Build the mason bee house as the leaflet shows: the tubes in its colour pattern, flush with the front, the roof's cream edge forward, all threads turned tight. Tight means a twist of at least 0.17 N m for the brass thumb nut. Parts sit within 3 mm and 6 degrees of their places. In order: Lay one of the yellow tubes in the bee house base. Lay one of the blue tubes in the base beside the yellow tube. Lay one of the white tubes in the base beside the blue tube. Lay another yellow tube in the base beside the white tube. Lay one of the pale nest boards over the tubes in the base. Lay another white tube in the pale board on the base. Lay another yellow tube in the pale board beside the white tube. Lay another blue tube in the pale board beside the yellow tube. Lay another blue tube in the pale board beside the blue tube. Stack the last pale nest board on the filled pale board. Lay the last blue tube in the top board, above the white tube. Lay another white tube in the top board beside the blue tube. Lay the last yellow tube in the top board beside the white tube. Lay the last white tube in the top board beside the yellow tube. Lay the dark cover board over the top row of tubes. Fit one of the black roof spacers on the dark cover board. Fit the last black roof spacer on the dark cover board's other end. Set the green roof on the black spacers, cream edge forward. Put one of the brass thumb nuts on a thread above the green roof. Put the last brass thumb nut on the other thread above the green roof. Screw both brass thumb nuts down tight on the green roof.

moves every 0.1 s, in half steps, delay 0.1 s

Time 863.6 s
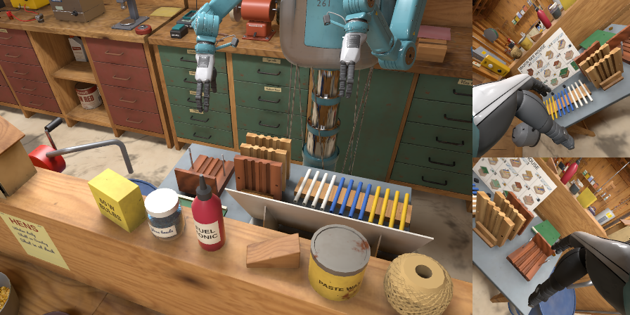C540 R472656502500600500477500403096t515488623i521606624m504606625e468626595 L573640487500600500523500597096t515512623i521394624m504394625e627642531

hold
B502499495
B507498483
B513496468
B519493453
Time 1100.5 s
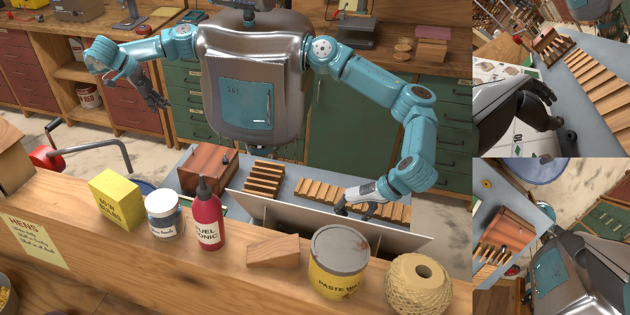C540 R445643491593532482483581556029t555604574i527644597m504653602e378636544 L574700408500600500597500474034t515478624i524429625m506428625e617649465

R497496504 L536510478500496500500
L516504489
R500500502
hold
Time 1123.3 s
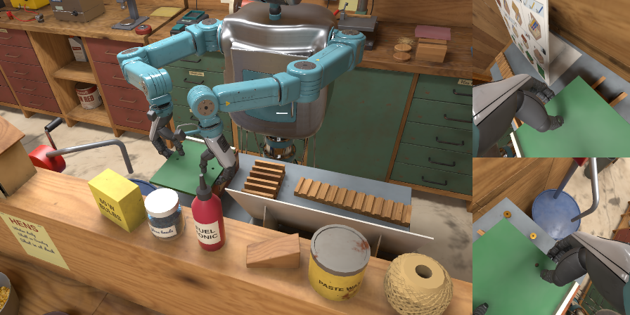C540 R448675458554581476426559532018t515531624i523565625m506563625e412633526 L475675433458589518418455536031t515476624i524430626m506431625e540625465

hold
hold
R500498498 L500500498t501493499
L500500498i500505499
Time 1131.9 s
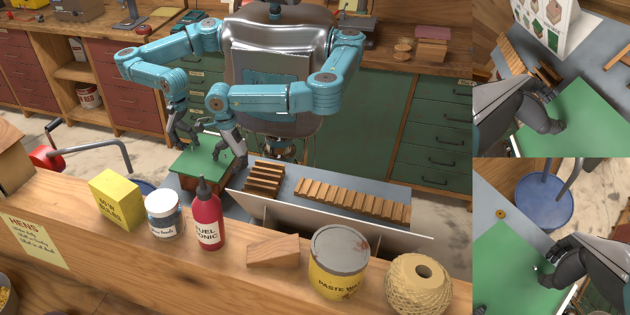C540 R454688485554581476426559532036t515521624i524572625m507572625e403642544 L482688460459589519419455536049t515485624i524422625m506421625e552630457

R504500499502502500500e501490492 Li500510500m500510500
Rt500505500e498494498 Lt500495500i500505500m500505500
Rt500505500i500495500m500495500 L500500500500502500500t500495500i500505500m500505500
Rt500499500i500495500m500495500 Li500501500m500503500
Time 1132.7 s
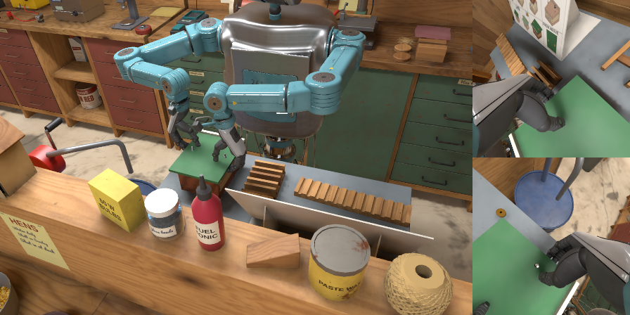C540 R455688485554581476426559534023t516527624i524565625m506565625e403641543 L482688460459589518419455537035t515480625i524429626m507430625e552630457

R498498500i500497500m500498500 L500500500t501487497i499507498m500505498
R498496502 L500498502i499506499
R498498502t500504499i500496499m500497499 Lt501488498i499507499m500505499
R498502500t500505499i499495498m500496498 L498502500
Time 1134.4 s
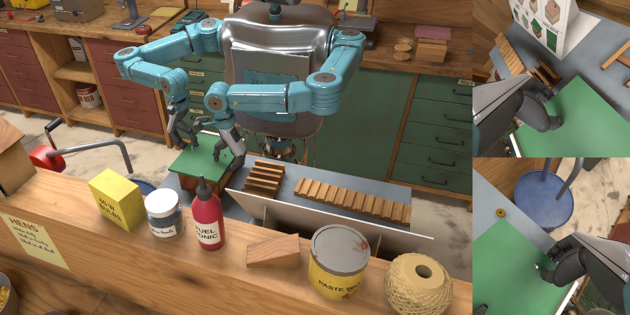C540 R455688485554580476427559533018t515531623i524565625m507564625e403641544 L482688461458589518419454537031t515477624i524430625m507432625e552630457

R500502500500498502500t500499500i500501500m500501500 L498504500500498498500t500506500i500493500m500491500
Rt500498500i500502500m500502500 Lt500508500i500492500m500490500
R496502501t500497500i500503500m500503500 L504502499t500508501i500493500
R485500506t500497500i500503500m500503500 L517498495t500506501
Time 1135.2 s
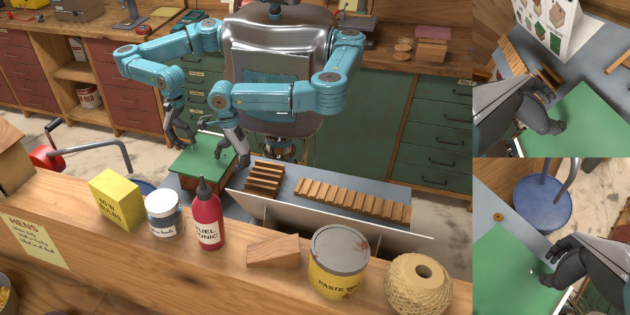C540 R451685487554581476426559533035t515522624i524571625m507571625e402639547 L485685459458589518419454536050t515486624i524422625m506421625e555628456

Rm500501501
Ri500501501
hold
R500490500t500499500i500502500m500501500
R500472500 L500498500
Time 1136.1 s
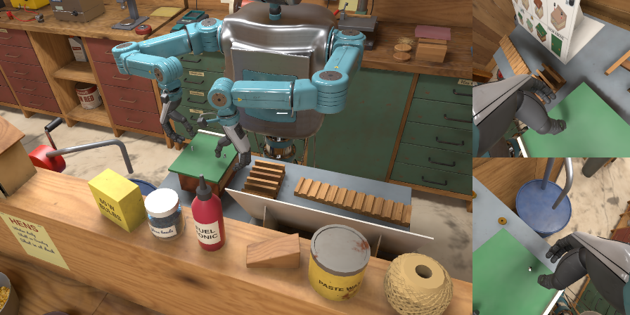C540 R449679486554581478423558526038t515520625i524574625m507573626e401636548 L485684459458589518419454536049t515485624i524422625m506421625e555628456

R459512491492466509500 L500492500
R459516489490466509500 L500490500
R459516491490464510500 L498488500
R459514491492464511500 L498486500
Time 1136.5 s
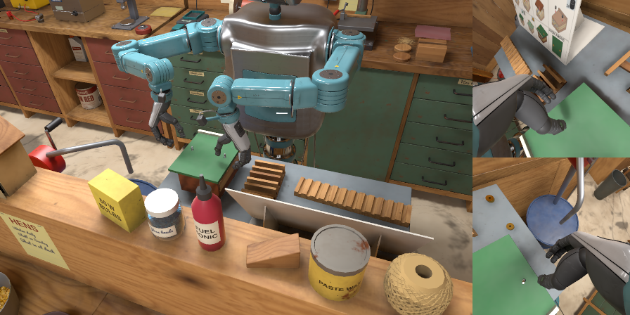C540 R440681485553584487415553502038t515520625i524574625m507573626e400637553 L485682459458589518419455536049t515485624i524422625m506421625e555627456

R459514489492466509500 L500486500
R460514487490466509500 L502486498
R462514487490464510500 L507488497
R466514488490464510500e497496520 L511490496e509486497
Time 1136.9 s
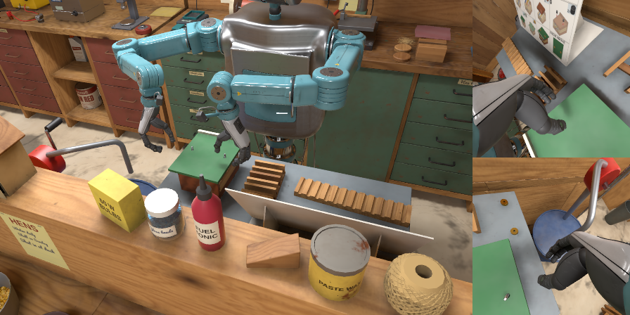C540 R431684482549587496415547476038t515520625i524574625m507573626e399638557 L485679459458589518419454536049t515485624i524422625m506421625e556625456

R468512486490466510500 L515496494
R470512483490466510500 L517504495
R475514482492464509500 L517508493
R479514480492464509500 L517510493
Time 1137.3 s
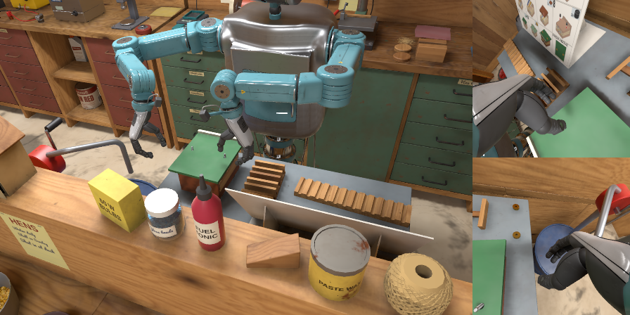C540 R424687479543590502421538452038t515520625i524574625m507573626e398638560 L488679458458589518419454536049t515485624i524422625m506421625e559624454

R483514479490466510500 L517510493
R487514480490466510500 L519510493
R492512476490466509500 L517508493
R494512475490464509500 L518508491
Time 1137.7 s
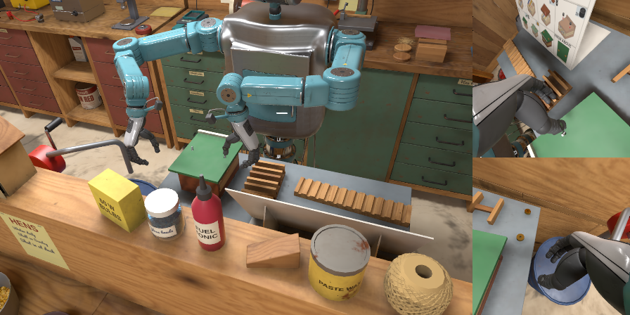C540 R421690475535593507435529430038t515520625i524574625m507573626e398639560 L492681456458589518419454536049t515485624i524422625m506421625e563625453

R498514473490464510500 L517508493
R503514472492466511500 L515508492
R507512471492466509500 L515508494
R509512469490466509500 L513508494
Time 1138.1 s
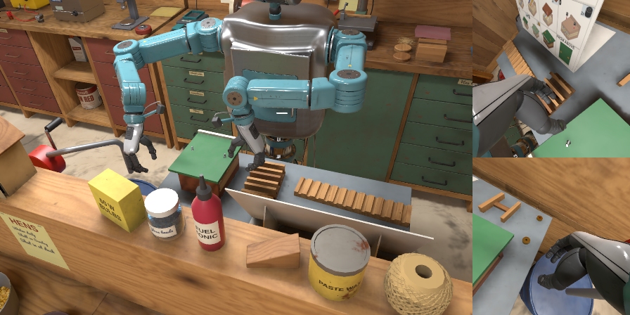C540 R420693469526596509454521414038t515520625i524574625m507573626e399641556 L496682455458589518419454536049t515485624i524422625m506421625e567626452

R514512468490464510500e503500480 L513506494
R516512466490464510500e506502475 L511506496
R518510465490466509500 L511504496
R520514465492466509500 L509504495
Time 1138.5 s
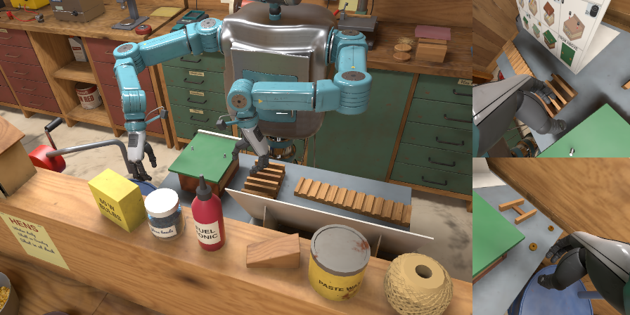C540 R423696462517598508477512403038t515520625i524574625m507573626e401642551 L498684454458589518419454536049t515485624i524422625m506421625e569627451

R522514465492466511500 L509504497
R522512465490466510500 L507504497
R522512465490464509500 L507504497
R522512465490464509500 L506502499
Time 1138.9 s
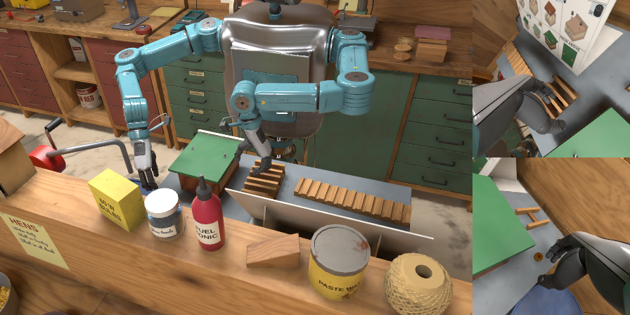C540 R427699454508600505503505400038t515520625i524574625m507573626e403645545 L500685453458589518419455536049t515485624i524422625m506421625e571627451

R522512467492466509500 L504502499
R519510471492470509500 L502502498
R514506480493478507500
R506502491
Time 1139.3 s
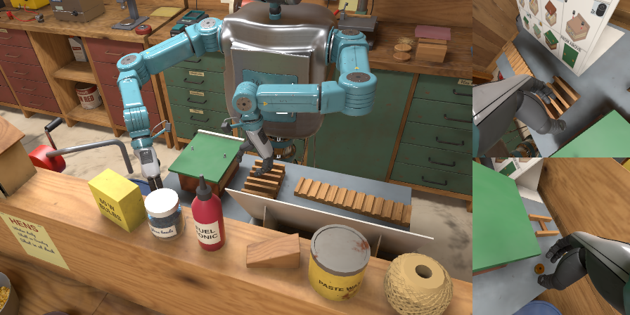C540 R431701447501600501526500403038t515520625i524574625m507573626e406647539 L501685453458589518419455536049t515485624i524422625m506421625e571628451

hold
R500500500
hold
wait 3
R498514500
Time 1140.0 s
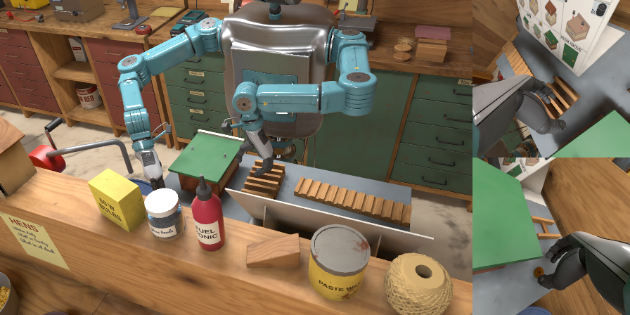C540 R432701447500600499528500404038t515520625i524574625m507573626e406647539 L501685453458589518419455536049t515485624i524422625m506421625e571628451

R496526501t500502500i500498500m500498500
R498532502t500504499i500499500m500498499
R500530502t501509499i499497500m499496499
R500526500t500501500i500501500m500499500 L502500500
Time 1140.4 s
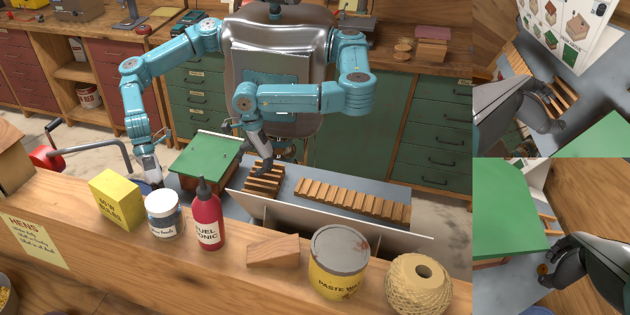C540 R431707447500600499528499404033t515524624i524572625m507571625e407649539 L501685453458589518419455536049t515485624i524422625m506421625e571628451

R500522500t500504500i500498500m500498500
R500514500t500499500
R500504500500502500500t500503500i500493500m500493500
Rt500503500i500489500m500496500e498492498
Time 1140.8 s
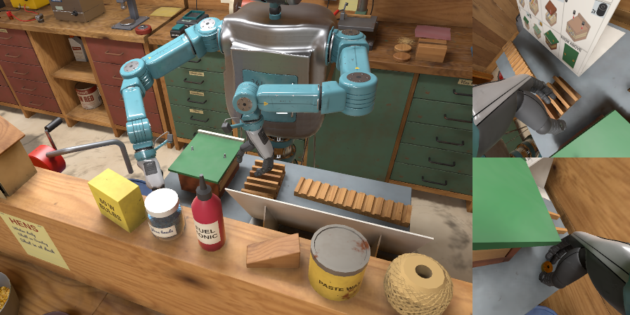C540 R431710447500600500528500404028t515526624i524570625m507568625e407651539 L501685453458589518419455536049t515485624i524422625m506421625e572628451

Ri500491500m500496500
Rt500503500i500495500m500495500
Rt500498500i500501500
Rt500503499i499498499m500499499
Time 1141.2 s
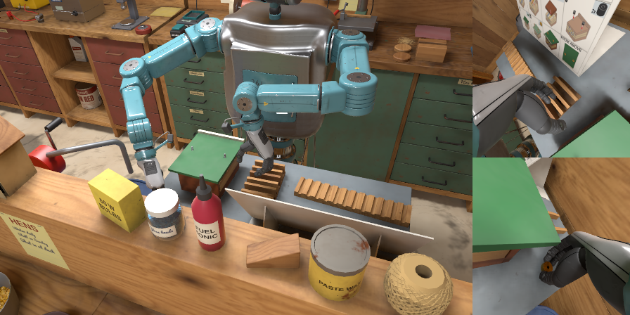C540 R431710447500600500527500404020t515527624i524562625m507563626e407650539 L501685453458589518419455536049t515485624i524422625m506421625e572628451

Rt501510497i499495498m500498498
R500498500t500508498i499496499m500500499
R500482500
R500462500t500507498i500496499m500498499
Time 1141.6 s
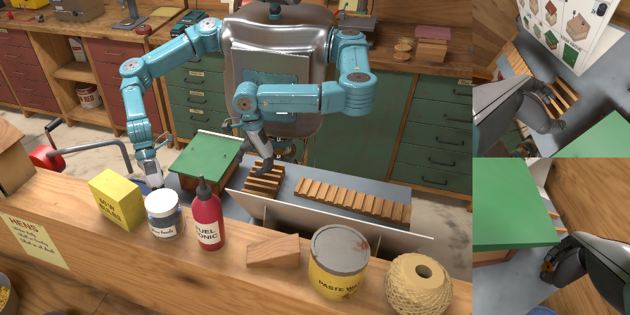C540 R431709447500600500527500404019t515529624i523562625m507564625e407649539 L501685453458589518419455536049t515485624i524422625m506421625e572628451

R502436502500498500500t501509498i499495499m499496499
R507414507
R515404519500494500500i499494499
R525406533500490500500t501509498
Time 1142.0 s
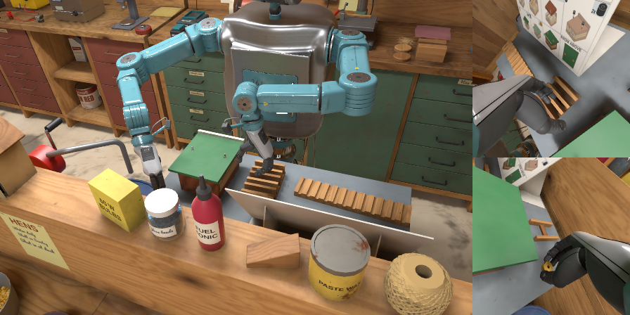C540 R433692449500600499529499404018t515530624i523562626m506564625e404643541 L501685453458589518419454536049t515485624i524422625m506421625e572628451

R536420549502484500500t501511498i499493498m500495498
R548434563502480498500t501512497i499492497e484468532
R557456572502476498500t502514496m500494497e483476538
R562474579500474500500m500494498e485486542
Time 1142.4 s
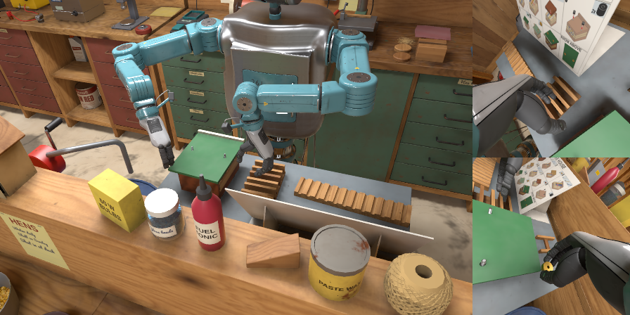C540 R442678462500600499542500409017t515530624i524561625m506563625e401637548 L501685453458589518419454536049t515485624i524422625m506421625e572628451

R562492579500474500500t502515496i499491498m500493498
R557500572502476498500
R543506556502482498500
R529504535502488498500
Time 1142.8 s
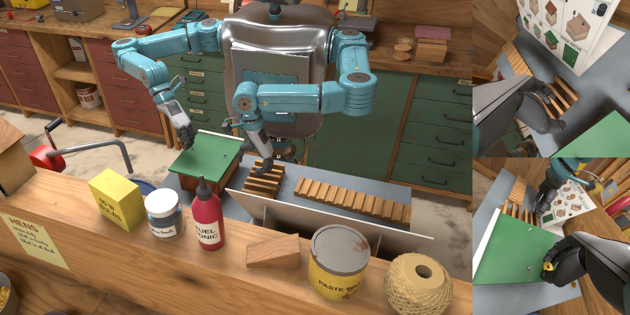C540 R454677477500600499557500418017t515530624i525561626m506563625e399636555 L501685453458589518419454536049t515485624i524422625m506421625e572628451

R515502517502492498500
hold
hold
R500502500
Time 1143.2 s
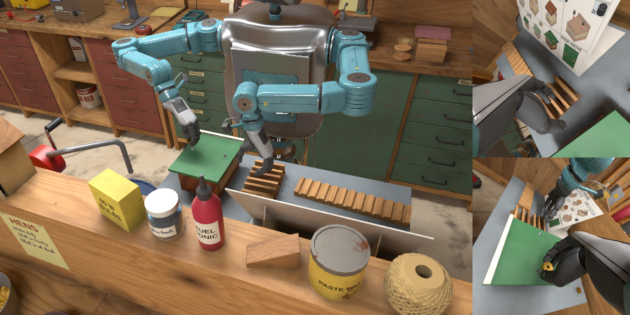C540 R456677479500600500560500420017t515530624i525560626m506563625e399636555 L501685453458589518419454536049t515485624i524422625m506421625e572628451

hold
R500500500
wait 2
R500508500
R500516500
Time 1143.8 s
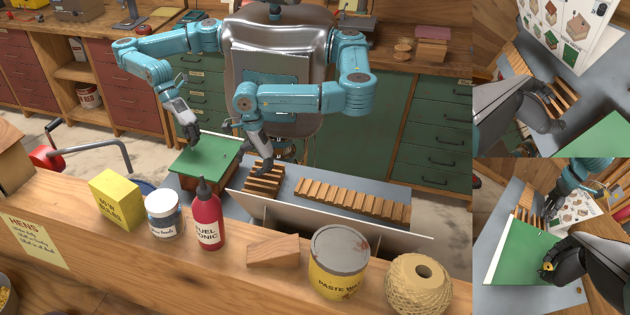C540 R456678479500600500560500420017t515530624i525560626m506563625e399637555 L501685453458589518419455536049t515485624i524422625m506421625e571628451

R500518500
R500516500
R500514500
R500512500i497491497
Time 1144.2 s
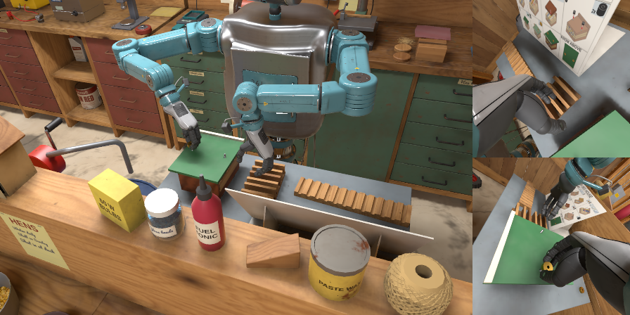C540 R456681479500600500560500420017t515530624i525560626m506563625e399638556 L501685453458589518419455536049t515485624i524422625m506421625e571628451

R500508502
hold
hold
R500506500
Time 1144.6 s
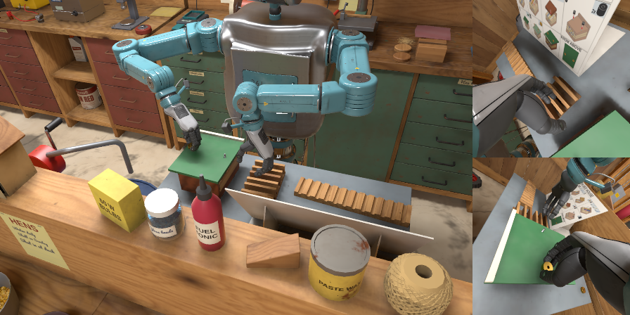C540 R456682479500600500560500420017t516530624i523561626m506563625e399639556 L501685453458589518419454536049t515485624i524422625m506421625e572628451

R500510500
hold
R498502500
hold
hold
